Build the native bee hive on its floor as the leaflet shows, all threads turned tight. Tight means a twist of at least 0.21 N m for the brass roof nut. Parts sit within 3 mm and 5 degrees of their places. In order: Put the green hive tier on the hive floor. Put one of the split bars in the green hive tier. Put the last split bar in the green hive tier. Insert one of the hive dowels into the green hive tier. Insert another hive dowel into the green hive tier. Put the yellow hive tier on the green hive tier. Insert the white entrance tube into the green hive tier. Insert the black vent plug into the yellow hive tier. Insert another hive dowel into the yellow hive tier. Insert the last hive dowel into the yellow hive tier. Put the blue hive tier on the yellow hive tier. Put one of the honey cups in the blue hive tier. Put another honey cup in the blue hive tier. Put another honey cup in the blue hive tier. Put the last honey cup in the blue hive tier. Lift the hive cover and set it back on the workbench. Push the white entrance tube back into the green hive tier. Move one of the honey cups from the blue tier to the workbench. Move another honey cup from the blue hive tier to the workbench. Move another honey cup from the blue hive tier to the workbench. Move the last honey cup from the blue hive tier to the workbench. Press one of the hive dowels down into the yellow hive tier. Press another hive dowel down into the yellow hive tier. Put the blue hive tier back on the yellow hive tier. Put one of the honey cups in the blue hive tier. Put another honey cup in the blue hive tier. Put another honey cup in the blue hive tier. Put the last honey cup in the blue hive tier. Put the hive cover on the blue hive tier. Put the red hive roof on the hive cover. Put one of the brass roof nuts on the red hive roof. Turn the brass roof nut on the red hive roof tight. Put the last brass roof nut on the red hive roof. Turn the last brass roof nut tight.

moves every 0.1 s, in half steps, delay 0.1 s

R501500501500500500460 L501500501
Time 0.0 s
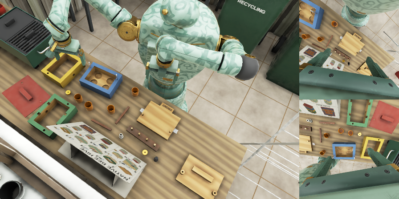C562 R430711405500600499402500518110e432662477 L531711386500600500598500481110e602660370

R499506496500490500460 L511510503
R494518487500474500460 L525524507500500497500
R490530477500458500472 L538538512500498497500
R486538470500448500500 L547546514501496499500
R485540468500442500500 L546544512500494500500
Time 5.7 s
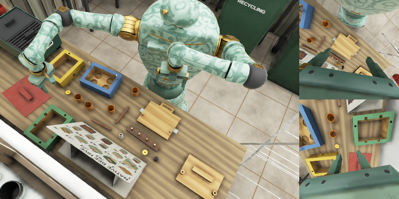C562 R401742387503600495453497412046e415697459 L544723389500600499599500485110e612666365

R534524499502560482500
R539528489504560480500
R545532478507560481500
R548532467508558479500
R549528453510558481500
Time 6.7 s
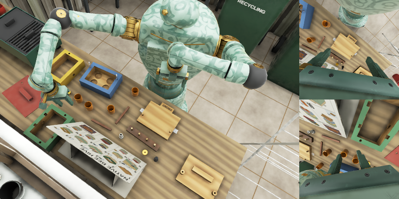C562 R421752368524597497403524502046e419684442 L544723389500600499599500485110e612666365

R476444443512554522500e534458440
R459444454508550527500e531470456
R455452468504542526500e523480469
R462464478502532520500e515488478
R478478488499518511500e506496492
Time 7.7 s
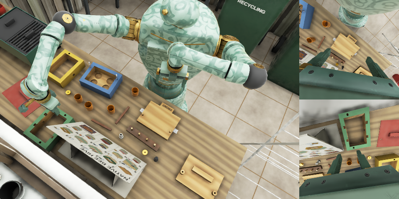C562 R412738354500600499413500550046e428673425 L544723389500600499599500485110e612666365

B504478497
B506464495
B507455494
B507452494
B507456494
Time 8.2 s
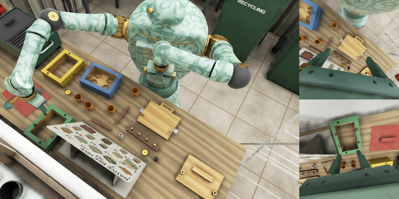C562 R394739357500600499414500551046e415673427 L526723390500600499599500483110e598666364

B506466496
B504480497
hold
hold
hold
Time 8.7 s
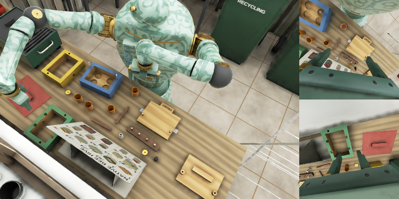C562 R381738359500600499415501552046e399673429 L513723390500600499598500482110e581666364

hold
hold
hold
hold
hold
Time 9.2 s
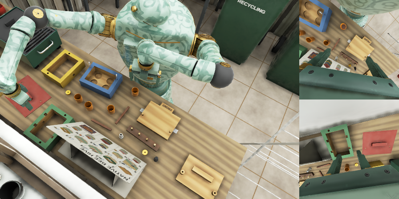C562 R381738359500600499415500552046e399673429 L514723390500600499598500482110e581666364

hold
R501526501 L524496481500490500500
R501556501 L547490460500478500500
R501582504 L568486441500470500500
R501592504 L577484433500466500500
R501596504500500500500 L583484431500462500500
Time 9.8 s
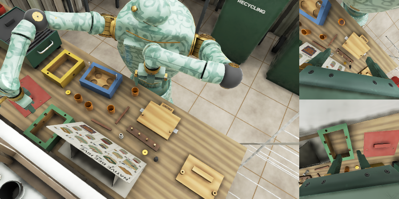C562 R381748359500600499415500552046e398677428 L522722383500600499600500495110e592667365

R501592504 L583484431499462499500
R500574503 L583484428499462499500
R499552501500500500500 L583484428499462499500
R501526501 L583484428499462499500
R501512501 L584484429499462499500
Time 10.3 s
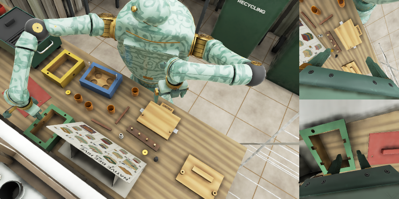C562 R381770360500600500415500552046e396685424 L543718364499600500596501529110e615670371

L583484431499462499500
R500500500 L579484432499464499500
L565486444499470499500
L549490459499478499500
L525494477499488499500
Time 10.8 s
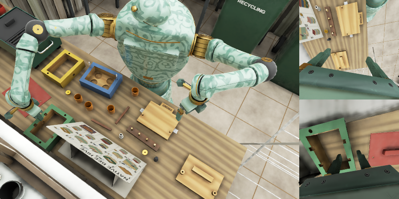C562 R381772360500600500415500552046e396686424 L563714347499600500582501557110e628672378

L509496492
L501498499
hold
R500502500
R500518500
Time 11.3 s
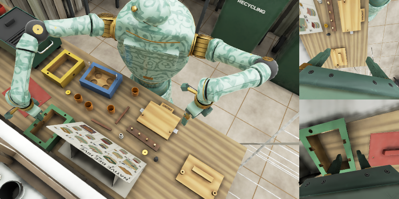C562 R381772359500600500415500552046e396686424 L566713344500600499579501561110e629672378

R501534499499500499500
R501540499
R500534500
R501520501
hold
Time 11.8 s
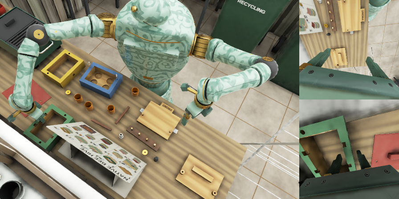C562 R381780359501600499415501552046e397690421 L566713344500600499579501561110e629672378

hold
hold
R499512501
R499524501
R500528500
R500522500
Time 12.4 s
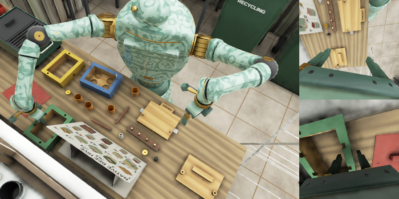C562 R381783359501600499415501552046e397692420 L566713344500600499579501561110e629672378

R501512501
R501504501499500501460
R501500501500500500460
R500498503500500500460
R499498501500500500479
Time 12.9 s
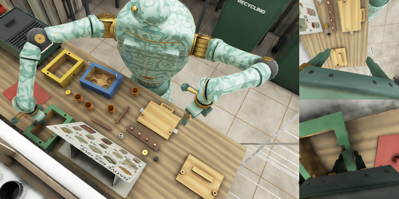C562 R381786359501600499415501552021e397694420 L566713344500600499579501561110e629672378

hold
R500496500
R500490500
R498464504
R495436512499498499500
R484416533
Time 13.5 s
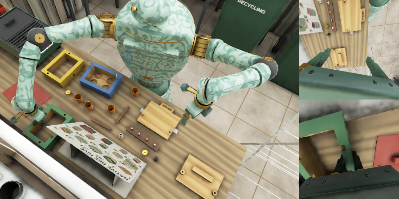C562 R381784359500600500415500552022e397692420 L566713344500600499579500561110e629672378

R473408554497498500500
R467406562497496500500
R467406565
R467408565500498500500
R467408565500496500500
